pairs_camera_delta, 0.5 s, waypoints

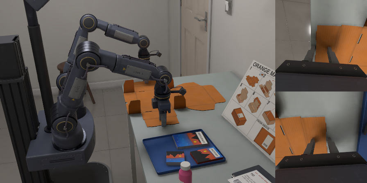R 111 130 1429, 4 87 49, 14 48 -86, 40. L 46 -66 1865, 7 94 34, 13 33 -94, 40. Base. Camera 733, -6 -91 -42

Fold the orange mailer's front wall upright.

R: position x=-1 y=-2 z=+8 rotation rx=-1.9 ry=+0.3 rz=-0.3 | L: position x=+1 y=+5 z=-6 rotation rx=+1.9 ry=-0.1 rz=+0.0 | base forward=+0 left=+0 turn_left=+0.0
